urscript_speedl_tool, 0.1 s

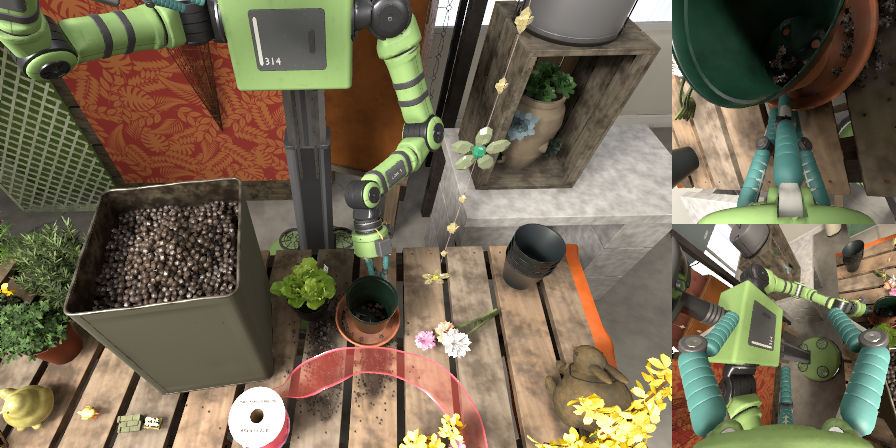R -207 224 637, 80 48 36, 38 5 -92, 102. L 92 829 480, 18 81 -55, -98 18 -7, 11. Camera 867, -1 78 63, 100 2 0

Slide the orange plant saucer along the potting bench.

speedl(in_tool([0.000, 0.000, 0.000, 0.00, 0.00, 0.00]), a=5) # right
rq_move(0) # right
speedl(in_tool([-0.054, -0.001, 0.000, 0.08, -0.09, -0.12]), a=5) # left
rq_move(255) # left
